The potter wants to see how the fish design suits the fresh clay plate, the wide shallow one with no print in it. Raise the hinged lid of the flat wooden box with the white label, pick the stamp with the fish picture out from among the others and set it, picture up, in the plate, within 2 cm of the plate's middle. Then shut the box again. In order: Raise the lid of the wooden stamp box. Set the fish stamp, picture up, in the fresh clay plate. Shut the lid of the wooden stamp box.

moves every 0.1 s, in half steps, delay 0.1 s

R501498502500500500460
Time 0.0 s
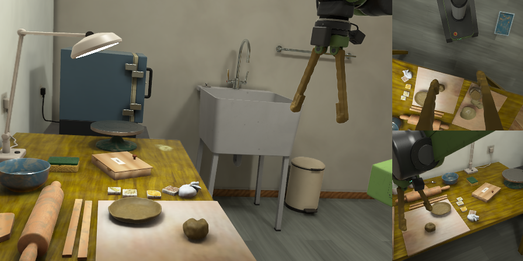C513 R569536449500600500564500423096e686410505

R493502513500496502460
R478508530501492506460
R463514551502486511460
R448522570501482513460
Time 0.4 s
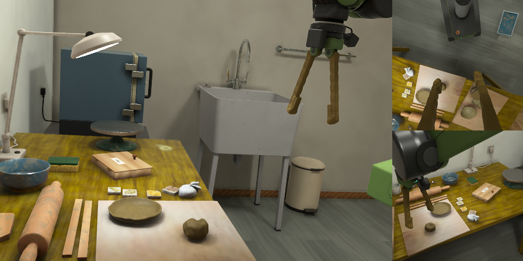C513 R566537453497600500567502426078e685410505

R440526580503478515460
R437526583502478517467
R437526583502478517500
R437526583504478517500
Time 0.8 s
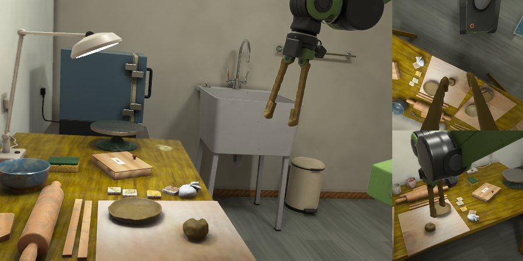C513 R553543470487599499578510438042e682410505

R434528585504476519500
R437526583504476519500
R437526583504478517500
R437526583504478517500
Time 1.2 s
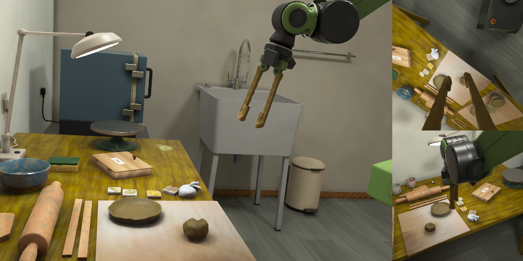C513 R538550488474597497585522453032e675411506

R439526582504478517500
R437528583504476517500
R435528583504476517500
R437526582502478517500
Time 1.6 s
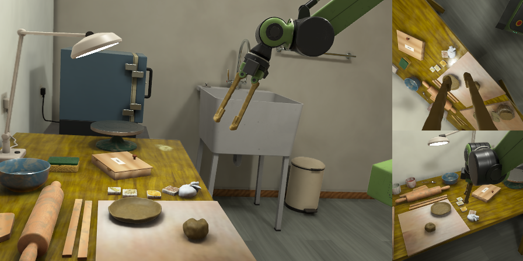C513 R524556505463593494589533469032e663413508

R439526584502478517500
R439528582504478515500
R440530580504478517500
R438530580502478517500
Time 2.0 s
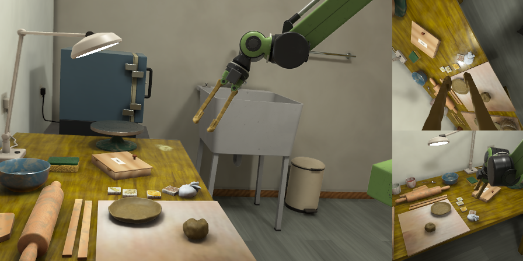C513 R511562523454588488588544485032e649417515

R440532580502478517500
R440534578503478515500
R440536578503478515500
R440538580502476517500
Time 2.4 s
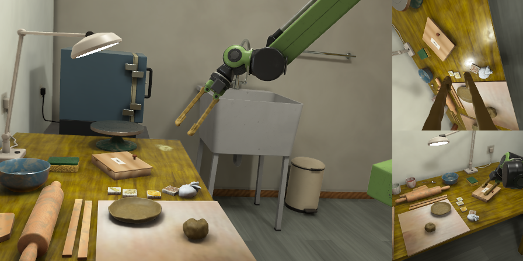C513 R497570540446582480584555500032e634425525

R442538577502476517500
R442540577504478517500
R442542579504478517500
R445544575503478515500
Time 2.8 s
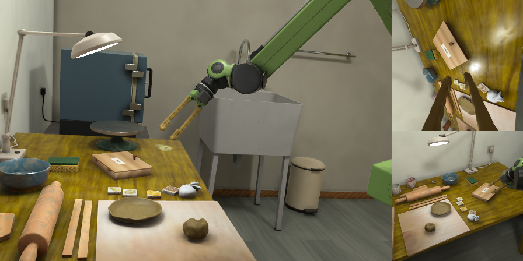C513 R484579557441575471574565516032e619438538

R445546575503478515500
R443546575502478517500
R446546571500478516500
R446548571502478517500
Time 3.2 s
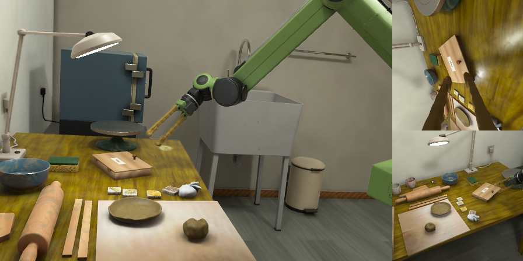C513 R471589573438568462562573529032e607454552

R456540561503482513500
R472526540502488511500
R484512525501494506500
R493506513
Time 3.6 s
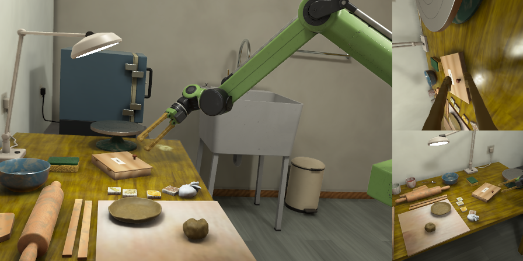C513 R463597585437563454551577537032e599471562

hold
hold
hold
hold
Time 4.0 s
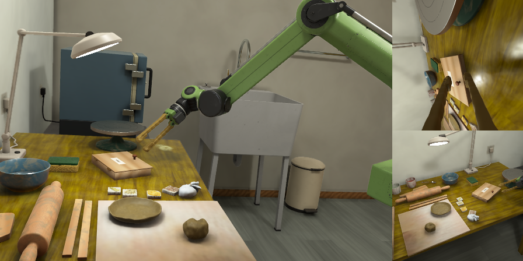C513 R462598585437563454551578537032e598473564

hold
hold
R501498502
hold
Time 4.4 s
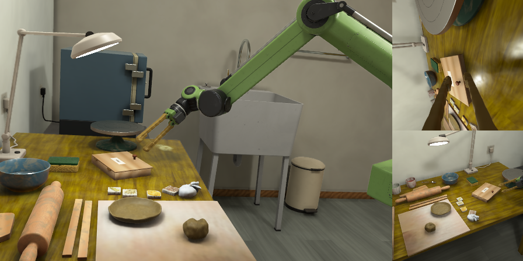C513 R462598585437563454551578537032e598473563

hold
R500500498500500502500
R495518486497498503500
R488534474496498507500
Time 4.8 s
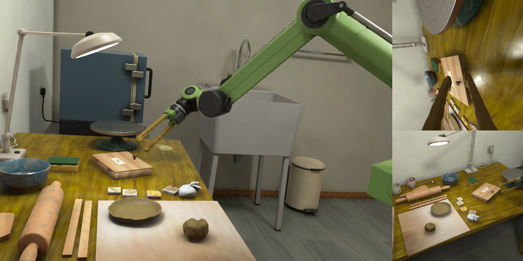C513 R462598585437562454551578537032e598473563

R480538473496500507500
R478528478497500503500
R477518484498500501500
R480506487
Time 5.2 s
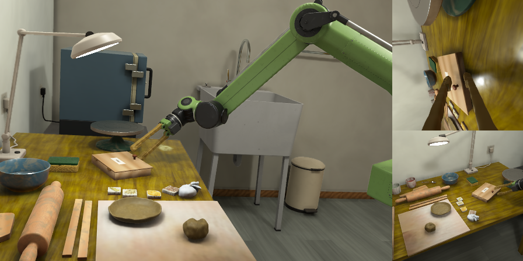C513 R457606580435559452547581535032e594480563

R492488492
R499472498
R497458497500500498500
R491446494
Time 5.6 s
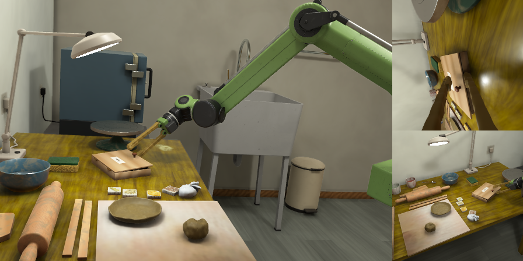C513 R455603578435559452547581535032e593480562

R484436488503500495500
R477428484506500493500
R467428476508500492500
R459432467508500492500
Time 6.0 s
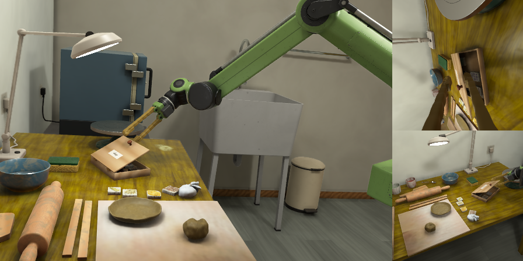C513 R451589575438564454551577538032e595472557

R450440461508502492500
R444452460506502491500
R441464455506500491500
R439476452508500492500
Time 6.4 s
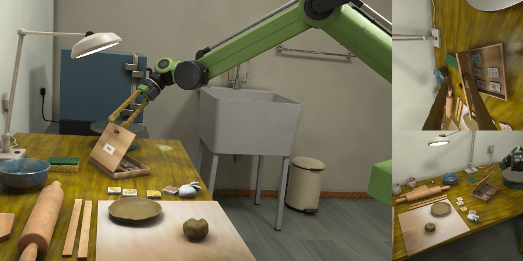C513 R439577566444571458557570542032e594468550

R442490457508502492500
R448498461506502493500
R461504472
R477504484500500500500
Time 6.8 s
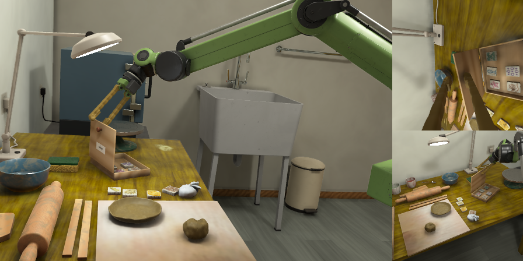C513 R426575557448577462562564545032e588474543

R489504493
hold
hold
hold
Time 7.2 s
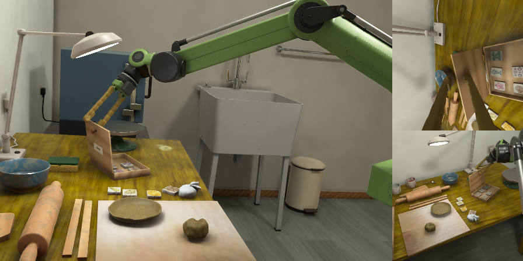C513 R424576555448577462562564545032e586478542

R502498500
hold
hold
hold
R507496506499508498500
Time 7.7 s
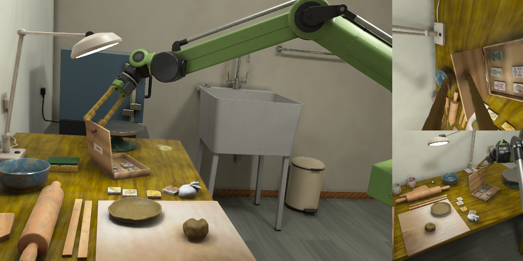C513 R424576555448577462562564545032e586477542

R512494511496516493500
R519490515493524488500
R522492520491530486500
R526492519491534486500
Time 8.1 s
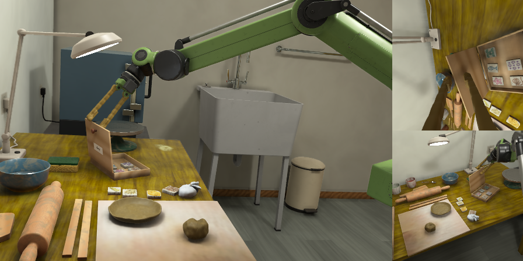C513 R427575557448578466571562533032e587474542

R525496516491534486508
R524502512492534484500
R522508510492532484500
R523512508492532484500
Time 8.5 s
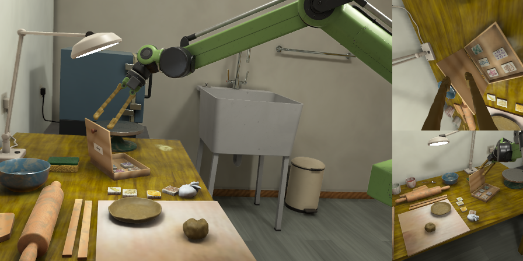C513 R432576560449582474584554509040e591468541

R522516503492534484500
R520522501491534486500
R521526499491534486500
R521524499492534484500
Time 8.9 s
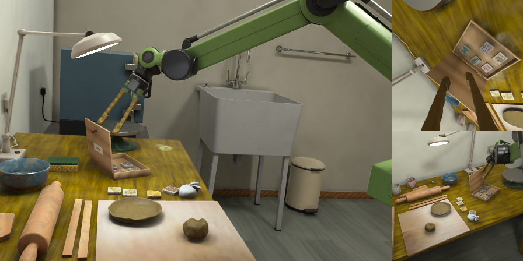C513 R436580561453586480588544483040e592466539

R517524498490534483500
R515526497490534483500
R515528497492532484500
R511528497492532484500
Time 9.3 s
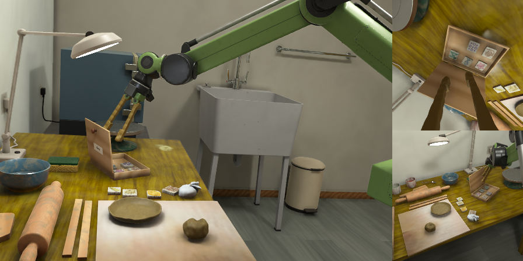C513 R440586560459590485585531458040e591467537

R509528498492534484500
R509528498492534484500
R507528498491534486500
R502528499491534486500
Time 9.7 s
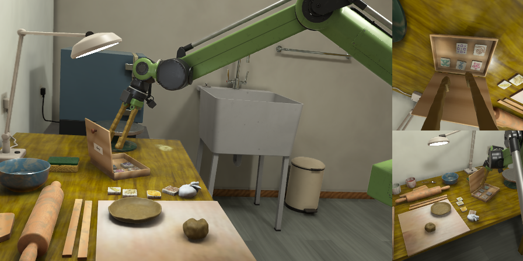C513 R442593559467594489574518436040e588470536

R501528496490534483500
R499530496490532483500
R499528498491530486500
R499520498495526488500
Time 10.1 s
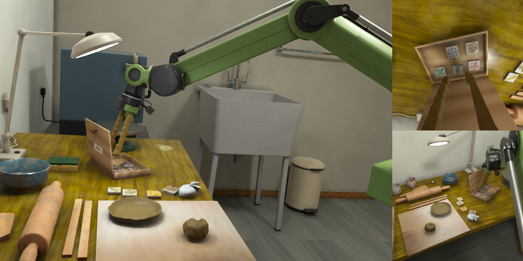C513 R441600558475596489557505418040e584477536

R500514498496518493500
R502506500497508497500
R501500502
hold
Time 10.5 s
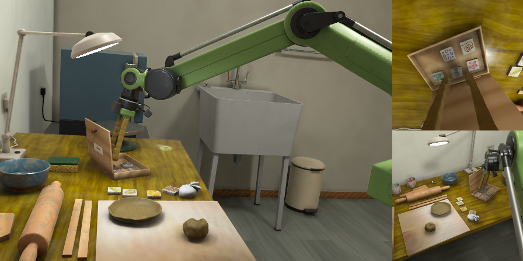C513 R441602558479597489547500412040e582482536

hold
R501508502500504500500
R501520502500508500500
R500526502
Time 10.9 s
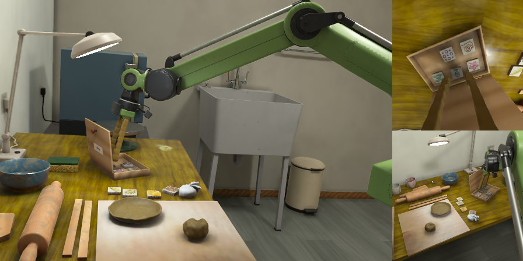C513 R441604558479597489545500411040e581482536

R500524502
R502522500
R502518500
hold
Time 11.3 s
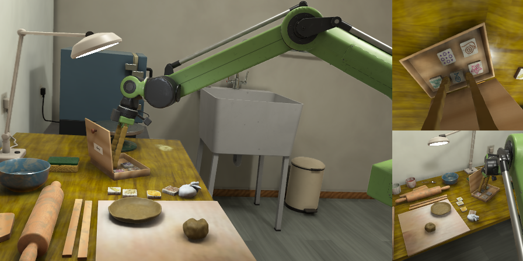C513 R441609558478597489544500410040e580485536

R501502502
R501498502500500500485
hold
hold
R502498500
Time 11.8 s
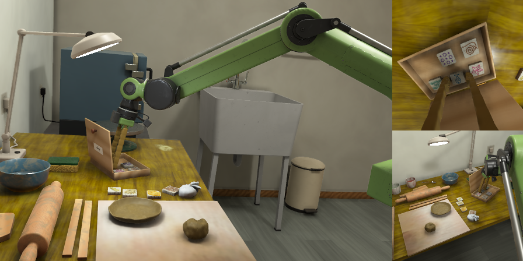C513 R441610558478597489544500410038e580486536

hold
hold
R502498500500500500491
hold
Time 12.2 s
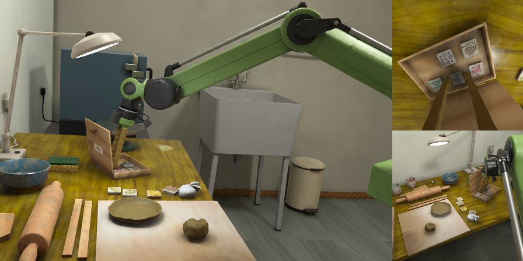C513 R441610558478597490544500410032e580486536

hold
hold
R500474502
R500446500
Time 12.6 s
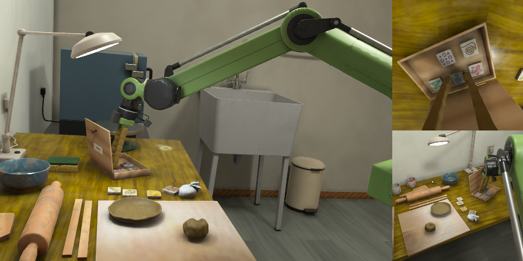C513 R441610558478597490544500410032e580486536

R507422487500498500500
R513416470500494500500
R527440439500490500500
R537472414500486500500
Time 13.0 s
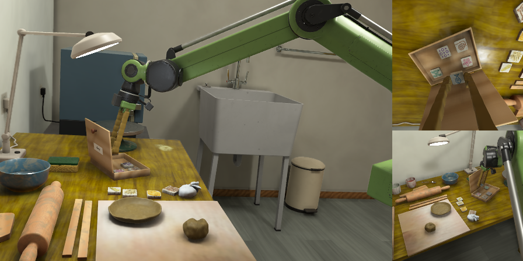C513 R443594553479597489547500412032e584477534

R540492401500484500500
R543496399498482500500
R543498399498482500500
R543498399499482498500
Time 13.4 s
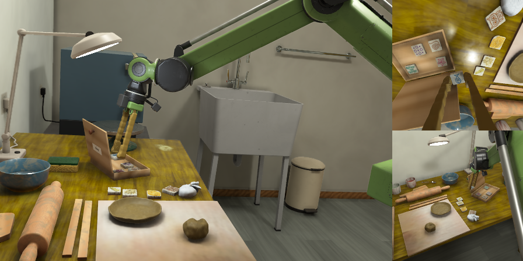C513 R452593531480597487557501418032e589465525

R541498399499482498500
R541498399498482500500
R543498399498482500500
R542498401498482500500
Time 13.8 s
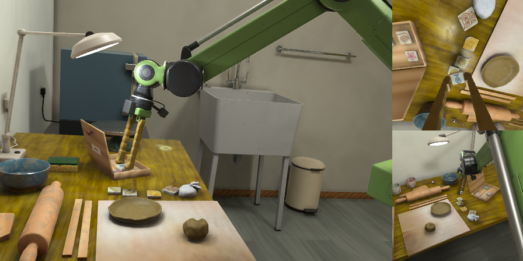C513 R461593509482597484568501427032e593458515

R541502399498482500500
R540508401498482500500
R540522405500482498500
R537534414500482498500
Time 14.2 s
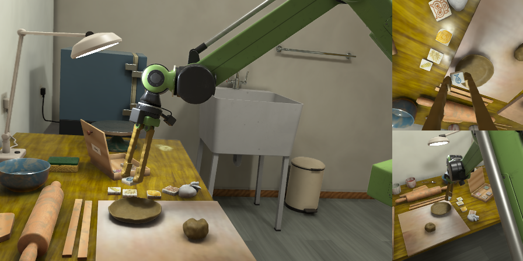C513 R469595487484597482577501436032e596454506

R528536435498486500500
R518528459498490500500
R509516481
hold
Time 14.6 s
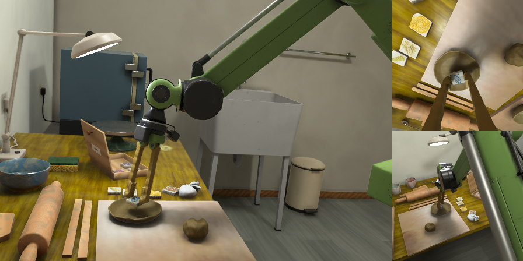C513 R474602474486597481583500444032e595455499

hold
hold
R505508503
R507518506
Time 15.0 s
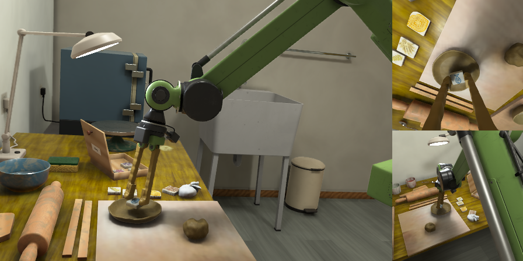C513 R474602473487597480583500444032e595456499

R505520505
R501518502
R501510502
R502502500500500500513
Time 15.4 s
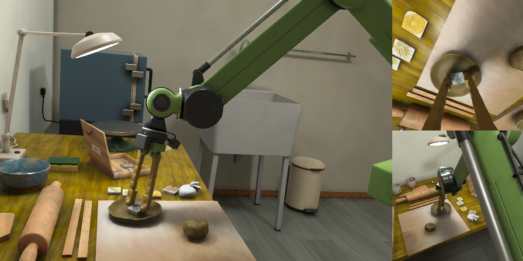C513 R475607474487597480583500444032e593458499

R502498500
hold
hold
hold
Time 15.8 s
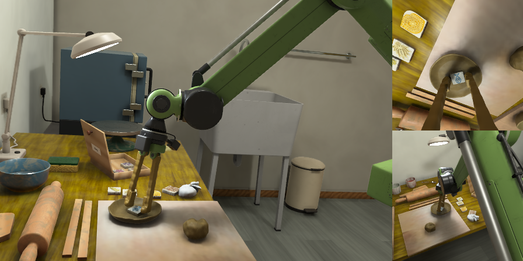C513 R475607474487597480583500444042e593458499

hold
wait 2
R505474503501494504500
R509448506502486509500
R509426514504480515500
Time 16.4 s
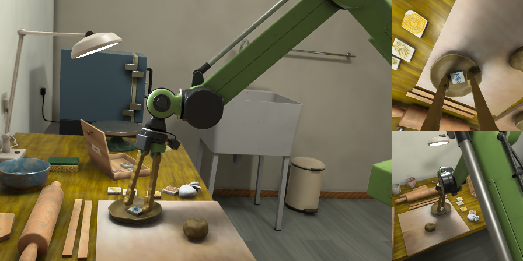C513 R475606474486597480584501445045e594457499

R499420529505474520487
R484428550505470520500
R469444571505470520500
R455460584505472520500
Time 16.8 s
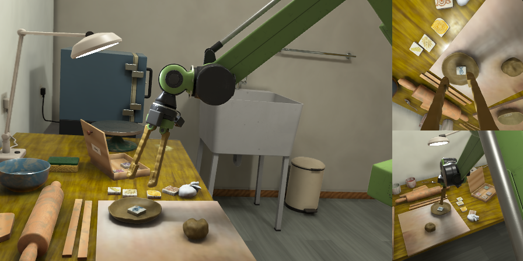C513 R475590480477596481592514462044e603446502

R449466591505472522500
R446472594505472520500
R447474592507472520500
R449470593507472522500
